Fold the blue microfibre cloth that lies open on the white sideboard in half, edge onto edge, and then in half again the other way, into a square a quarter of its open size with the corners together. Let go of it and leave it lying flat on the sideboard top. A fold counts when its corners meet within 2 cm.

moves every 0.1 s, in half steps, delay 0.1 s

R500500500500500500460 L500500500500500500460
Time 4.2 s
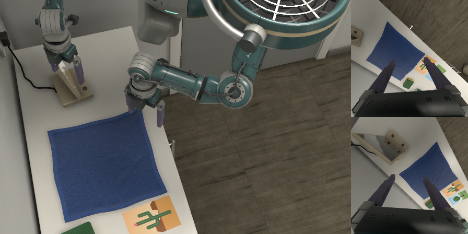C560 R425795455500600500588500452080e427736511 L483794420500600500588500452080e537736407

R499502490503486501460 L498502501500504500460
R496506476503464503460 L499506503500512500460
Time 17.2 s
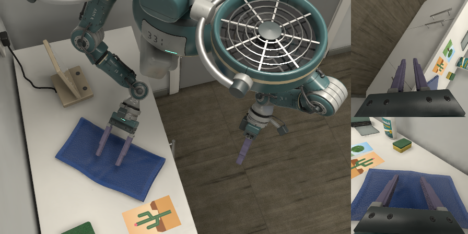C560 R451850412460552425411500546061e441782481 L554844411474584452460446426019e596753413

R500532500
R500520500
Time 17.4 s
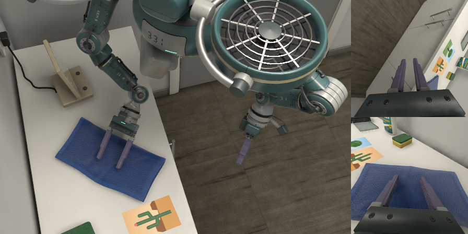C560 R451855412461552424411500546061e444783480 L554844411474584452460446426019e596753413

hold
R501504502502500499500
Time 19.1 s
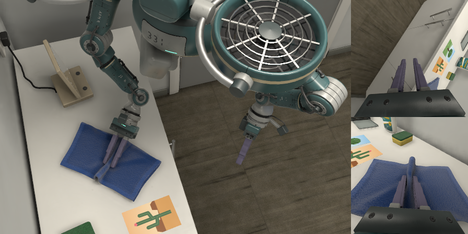C560 R451856412461552424411500546015e445784480 L554844411474584452460446426019e596753413

R499504503502500499493
R499504503502500499495 L501500502
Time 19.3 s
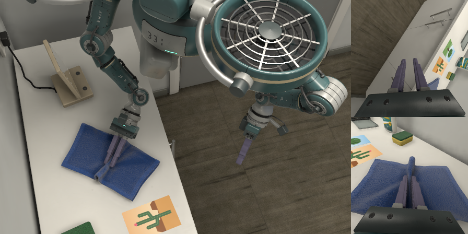C560 R451856412461552424411500546010e445784480 L554844411474584452460446426019e596753413

R501504502502500499495
R501504502502500499495
hold
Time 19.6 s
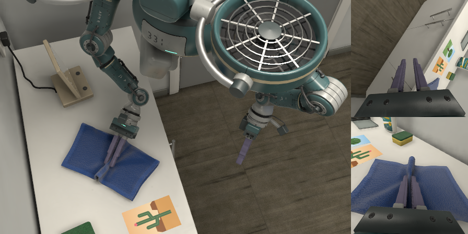C560 R451856412461552424411500546009e445784480 L554844411474584452460446426019e596753413

hold
R501474502
R501442502e454482507
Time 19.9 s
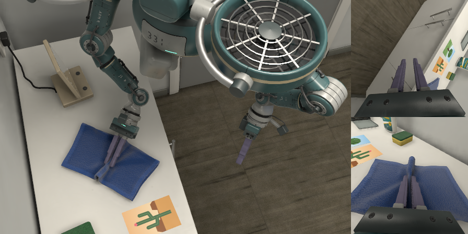C560 R452854412461553425411500546009e443783481 L554844411474584452460446426019e596753413

R498418501498500501500e448478507
R499410498493500504500
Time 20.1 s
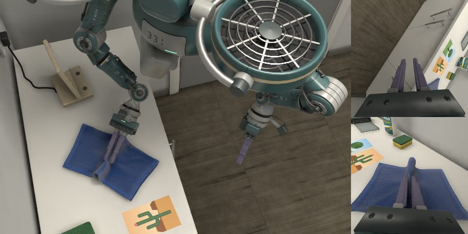C560 R451846412461553425411500546009e437781482 L554844411474584453460446426019e596753413

R502404499487500506500
R504400499484500510500
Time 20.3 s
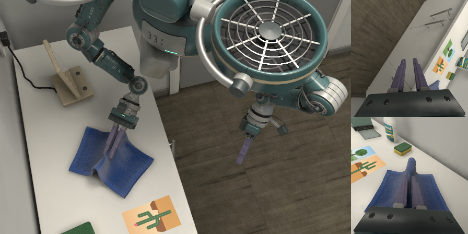C560 R452836412460550423411500546009e434779483 L554844411474584453460446426019e596753413

R508400499480502511500
R516404499480502511500
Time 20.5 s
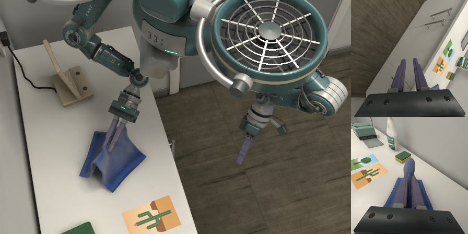C560 R453825412459543420411500546009e432778484 L554844411474584453460446426019e596753413

R527416499484500510500
R532432500489500506500
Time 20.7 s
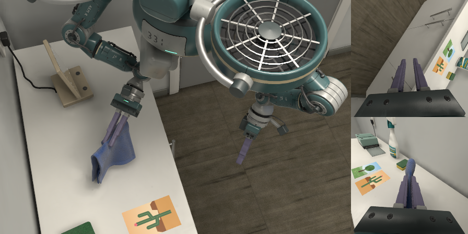C560 R455816412457537418411500546009e432778484 L554844411474584452460446426019e596753413

R523460499492500503500e510502486
hold
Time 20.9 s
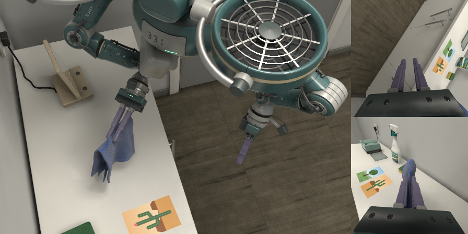C560 R458812412457535417411500546009e434779482 L554844411474584452460446426019e596753413

hold
R500500500
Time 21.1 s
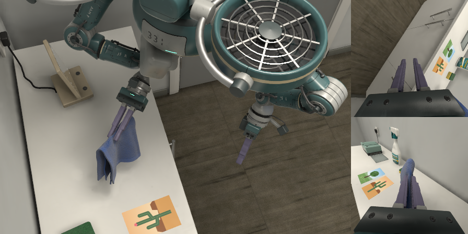C560 R458811412457534417411500546009e434779482 L554844411474584452460446426019e596753413

hold
hold
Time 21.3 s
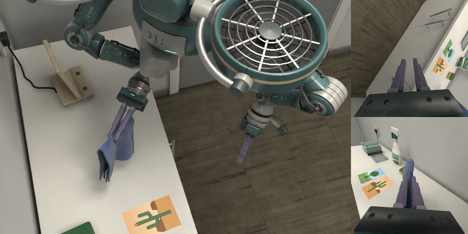C560 R458811412457534417411500546009e434779482 L554844411474584452460446426019e596753413

hold
hold
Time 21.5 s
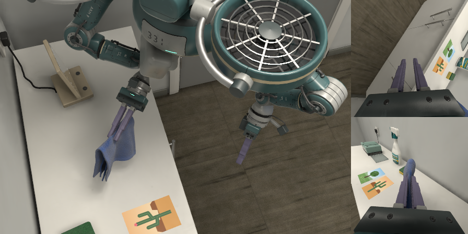C560 R458811412457534417411500546009e434779482 L554844411474584452460446426019e596753413

hold
hold
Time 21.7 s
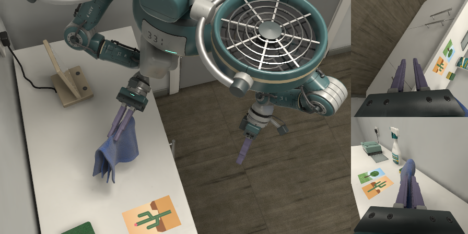C560 R458811412457534417411500546009e434779482 L554844411474584452460446426019e596753413

hold
hold
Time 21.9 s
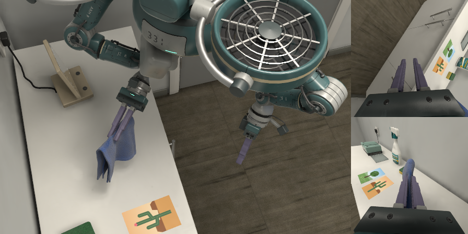C560 R458811412457534417411500546009e434779482 L554844411474584452460446426019e596753413

hold
hold
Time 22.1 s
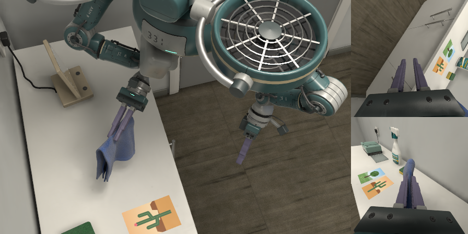C560 R458811412457534417411500546009e434779482 L554844411474584452460446426019e596753413

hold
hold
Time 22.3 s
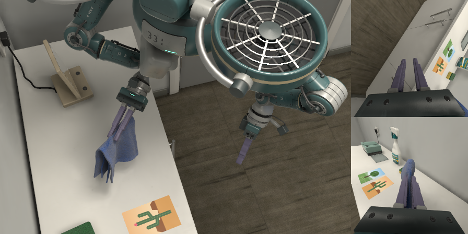C560 R458811412457534417411500546009e434779482 L554844411474584452460446426019e596753413

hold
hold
